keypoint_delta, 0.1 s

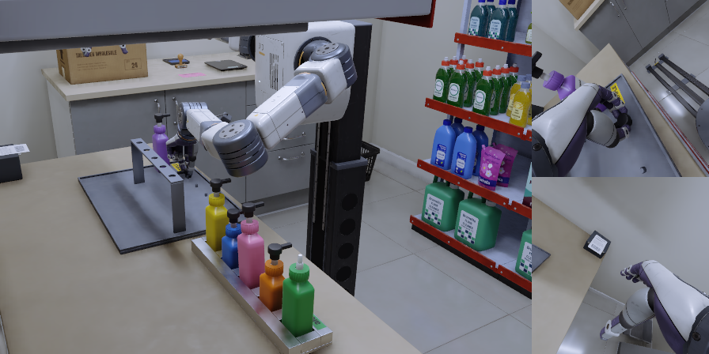R -498 315 1735, 0 100 0, -90 0 -43, 96, tips 15 -12 123, 21 106 124, 4 106 125, -13 107 122, -28 104 102. L -219 607 1481, -1 100 1, 46 1 -89, 19, tips 16 -30 123, 24 -64 125, 6 -64 124, -10 -40 63, -22 -40 58. Base. Camera 640, 1 39 92, 100 -1 0

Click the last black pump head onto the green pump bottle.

R500500500t500500500 L500498500493500513507500487t502481494i498510497m500509497r500500497l501500498 B500500500
